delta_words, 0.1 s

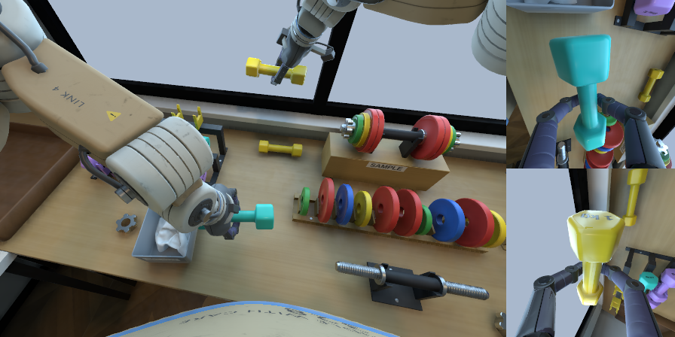R 62 287 547, -26 81 53, -26 47 -84, 14, tips 0 -14 145, 0 16 146. L -39 451 211, 22 92 33, 2 -34 94, 14, tips 0 13 145, 0 -18 147. Base. Head 0 52. Camera 597, 0 79 61, 100 0 0

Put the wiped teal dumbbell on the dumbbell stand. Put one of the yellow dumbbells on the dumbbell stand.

R up 3 near 1 tipaway 0 close 14t500527484i500456470 L left 1 up 4 near 1 tipaway 0 close 14t500476487i500547464 B504553534
